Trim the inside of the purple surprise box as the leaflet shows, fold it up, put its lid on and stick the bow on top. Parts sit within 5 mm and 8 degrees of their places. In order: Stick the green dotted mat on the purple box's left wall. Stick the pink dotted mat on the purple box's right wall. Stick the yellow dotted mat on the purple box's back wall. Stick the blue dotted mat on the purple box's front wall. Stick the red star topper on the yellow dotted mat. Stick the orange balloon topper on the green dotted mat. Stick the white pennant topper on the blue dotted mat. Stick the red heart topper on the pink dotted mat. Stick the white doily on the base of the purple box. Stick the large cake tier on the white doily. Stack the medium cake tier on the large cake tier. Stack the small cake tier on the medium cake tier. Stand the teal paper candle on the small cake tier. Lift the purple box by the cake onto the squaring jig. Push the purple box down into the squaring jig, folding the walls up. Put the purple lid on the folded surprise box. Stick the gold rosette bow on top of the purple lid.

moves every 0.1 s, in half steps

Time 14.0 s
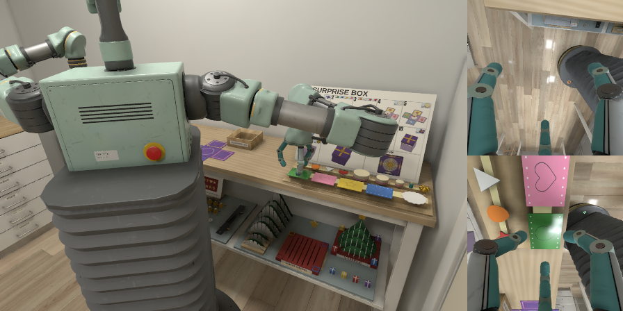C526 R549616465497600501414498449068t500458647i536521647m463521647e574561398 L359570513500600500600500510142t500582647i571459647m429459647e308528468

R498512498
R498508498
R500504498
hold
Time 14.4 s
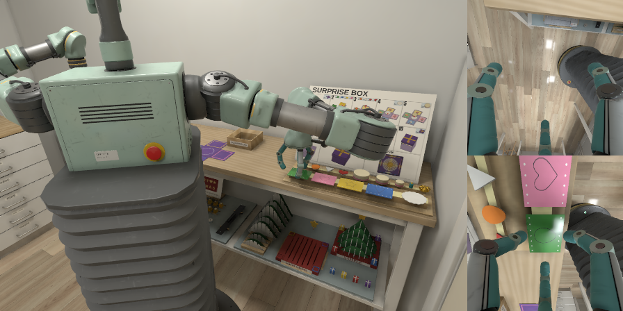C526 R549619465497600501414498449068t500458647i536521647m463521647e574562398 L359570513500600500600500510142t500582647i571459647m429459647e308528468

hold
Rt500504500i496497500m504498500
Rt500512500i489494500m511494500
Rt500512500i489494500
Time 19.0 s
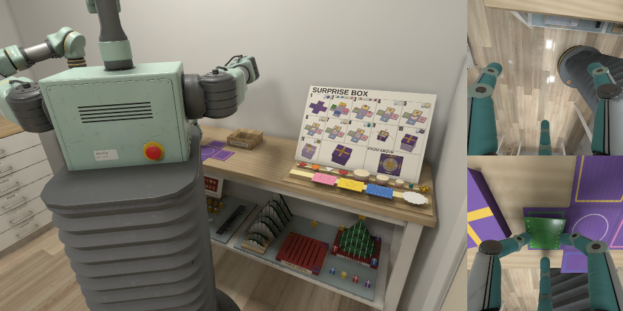C526 R445621537499600496549497413050t500465647i529518646m473515646e509542514 L359570513500600500600500510142t500582647i571459647m429459647e307527467

R506508497502494500500
R508512497502492500500
R508514497
R505514495500496500500
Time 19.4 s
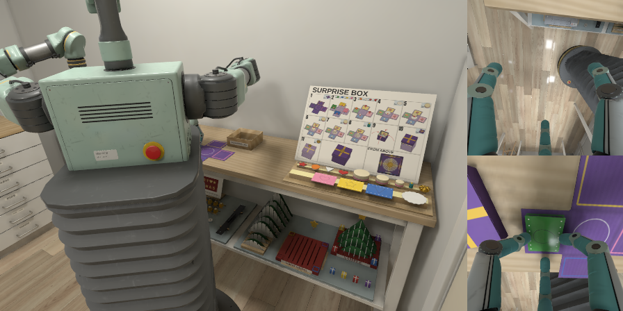C526 R446624536499600497553498415050t500465647i529518646m473515646e510544514 L359570513500600500600500510142t500582647i571459647m429459647e307527467

R502512498
R502510498
hold
hold
hold
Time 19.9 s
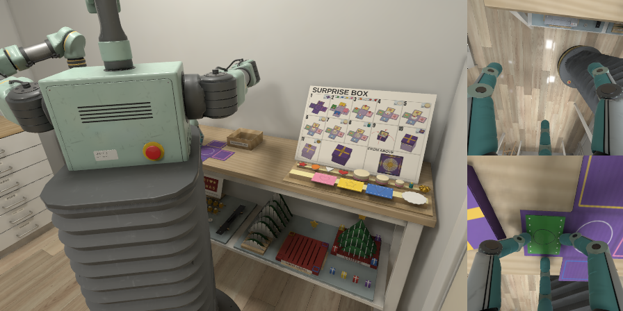C526 R446625536499600497553498415050t500465647i529519646m473515646e510545514 L359570512500600500600500510142t500582647i571459647m429459647e307527467

hold
Rt500500499i500498500m497502500
Rt500496500i504501500m493504500
Rt500493500i507503500m491505500
Rt500492501i508503501m492504501
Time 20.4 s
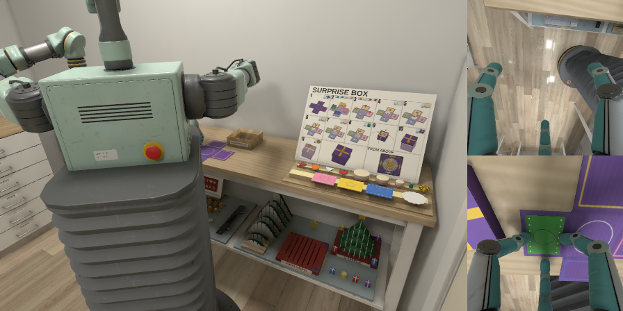C526 R446625536499600497553498415057t500463646i531519646m468519646e510546514 L359571513500600500600500510142t500582647i571459647m429459647e307527467

Rt500492501i508503501
Rt500494501i507503501m498501500
R502502498t500495501i507503501
Rt500495501
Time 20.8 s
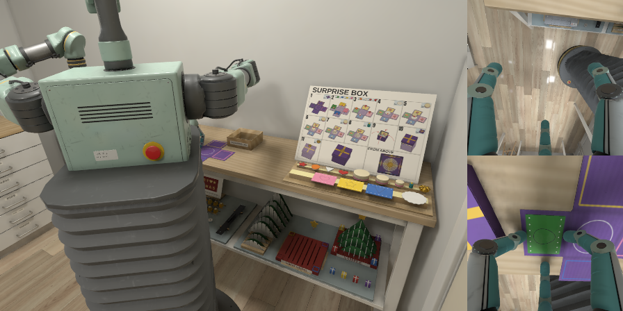C526 R446625536499600497553498415068t500458647i537521646m463521647e509545514 L359570512500600500600500510142t500582647i571459647m429459647e307527467

R502498498
R502492498
R504488498t500502500
R504484498t500503499i501500500
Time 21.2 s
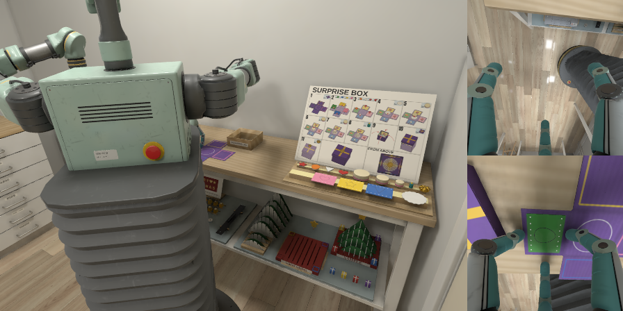C526 R446624536499600497553498415073t500455647i540523647m463521646e509545514 L359571513500600500600500510142t500582647i571459647m429459647e307527467

Rt500503499i497499500
hold
Ri497499500
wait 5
R504498498
hold
